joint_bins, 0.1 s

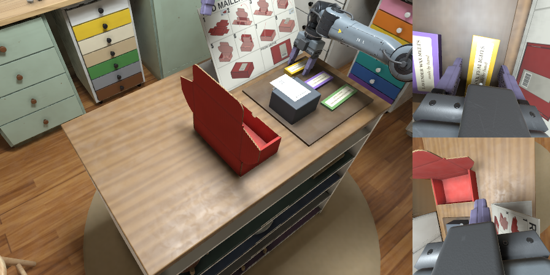R joints 75 62 -78 127 -68 -21 149, 465 -202 315, 41 25 -88, 6 -97 -25, 0. L joints 15 8 -95 100 -28 -91 121, 112 -85 26, 25 -1 -97, -4 -100 0, 68. Torso joints 775. Base. Camera 972 489 787, -37 -51 -78, -81 59 0

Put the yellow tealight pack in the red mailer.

128 128 128 128 128 128 128 0 128 128 128 128 128 128 128 174 128 128 128 128
